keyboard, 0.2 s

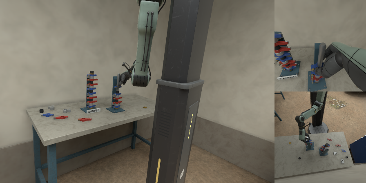R -141 244 1287, -46 88 -13, -27 0 96, 13, tips 20 33 149, 21 77 150, 9 54 76, -13 52 67. Base. Camera 1205, 2 21 98, 100 -9 0

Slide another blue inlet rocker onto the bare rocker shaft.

> f18 x13
